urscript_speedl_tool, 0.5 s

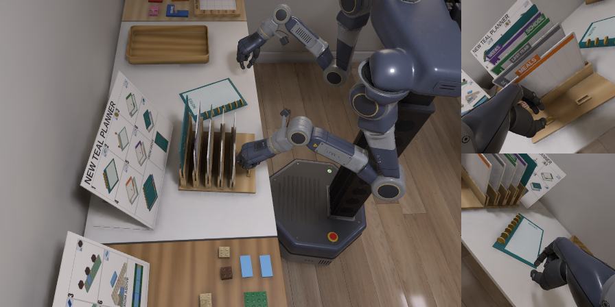R 104 979 1106, -8 100 -3, -93 -8 -36, 0, tips 15 36 124, 16 59 125, 7 43 74, -10 40 66, -22 40 59. L 108 1003 658, -6 100 0, 100 6 -2, 14, tips 15 -32 124, 24 -61 126, 7 -61 125, -10 -40 66, -22 -39 60. Base. Camera 1075, 4 82 57, 100 -4 0

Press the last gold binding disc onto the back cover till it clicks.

speedl(in_tool([0.000, 0.000, 0.000, 0.00, 0.00, 0.00]), a=5) # right
rq_move(253) # right
set_thumb([0.000, 0.000, 0.000]) # right
set_index([0.000, 0.000, 0.000]) # right
set_middle([0.000, 0.000, 0.000]) # right
set_ring([0.000, 0.000, 0.000]) # right
set_little([0.000, 0.000, 0.000]) # right
speedl(in_tool([0.000, 0.004, 0.072, 0.00, 0.00, 0.00]), a=5) # left
rq_move(255) # left
set_thumb([0.000, -0.014, 0.000]) # left
set_index([0.000, 0.019, -0.001]) # left
set_middle([0.001, 0.016, -0.001]) # left
set_ring([0.000, 0.000, 0.000]) # left
set_little([0.000, 0.000, 0.000]) # left
set_base([0.000, 0.000, 0.000])
